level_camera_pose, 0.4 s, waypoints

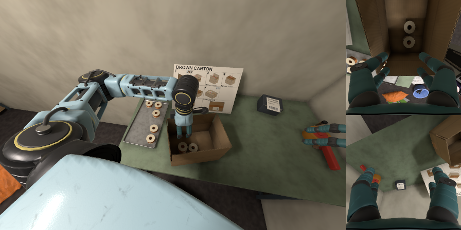R 437 303 110, 7 96 27, -88 -6 47, 112, tips 18 -66 131, 19 67 131, -19 66 131, -19 -66 131. L 38 455 254, 1 100 1, 11 0 -99, 62, tips 19 39 131, 19 -39 131, -19 -39 131, -19 39 131. Base. Head 29 54. Camera 679, 0 81 58, 100 0 0
R609576278507596527412494547112t500500500i500500500m500500500r500500500 L509614313501600501511500401062t500500500i500500500m500500500r500500500 B500500500 E500500

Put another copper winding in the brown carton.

L486611348500600500501500400063t500501500i500499500m500499500r500501500
